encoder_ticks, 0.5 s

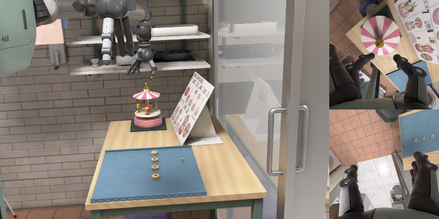R joints 139 30 -120 112 -72 37 77, 475 -152 495, 0 0 -100, 0 100 0, 126, tips 0 -75 145, 23 74 147, 0 74 147, -23 74 147. L joints 111 77 -132 46 -77 19 -147, 377 770 272, 0 -1 -100, 89 -45 0, 44, tips 0 31 145, 23 -102 129, 0 -30 146, -23 -102 129. Torso joints 918. Base. Camera 703 -994 591, -13 95 -27, 99 12 -4
3629,2389,685,3322,1227,2472,2921,126,0,-75,145,23,74,147,0,74,147,-23,74,147,3310,2919,543,2573,1168,2260,380,44,0,31,145,23,-102,129,0,-30,146,-23,-102,129,918,0,0,2048

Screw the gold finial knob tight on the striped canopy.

3629,2388,685,3320,1227,2472,2920,126,0,-75,145,23,74,147,0,74,147,-23,74,147,3338,2985,643,2896,1130,2115,724,54,0,37,145,23,-103,129,0,-35,146,-23,-102,129,919,0,0,2048
